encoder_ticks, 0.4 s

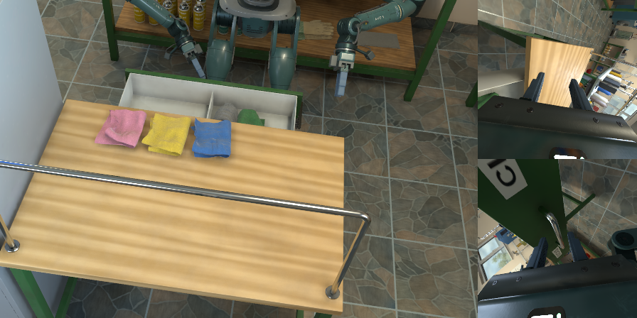R joints 33 72 -112 126 -74 -41 48, 261 -176 715, 68 56 -47, -56 0 -83, 40. L joints 66 74 -67 127 44 -64 -31, 509 300 957, 76 -1 -65, 65 -1 76, 49. Torso joints 334. Base. Camera 1800 25 2210, -61 -1 -79, -11 99 7
2426,2869,769,3484,1201,1580,2589,40,2797,2892,1289,3487,2553,1324,1691,49,334,0,0,2048

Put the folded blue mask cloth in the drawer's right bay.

2470,2959,800,3584,1272,1643,2537,43,2797,2891,1289,3487,2553,1324,1691,49,334,0,0,2048
